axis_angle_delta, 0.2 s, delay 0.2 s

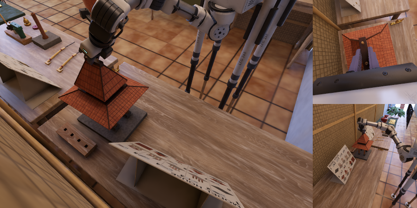R 858 -114 381, 13 -54 -83, -97 -24 1, 17. Base. Camera 1051 418 776, -43 -45 -78, -73 69 0

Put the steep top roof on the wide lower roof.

position: -0.1 0.1 -0.7; rotation: -0.04 0.01 1.00 0.5; gripper: 0.1
base: 0.0 0.0 0.0
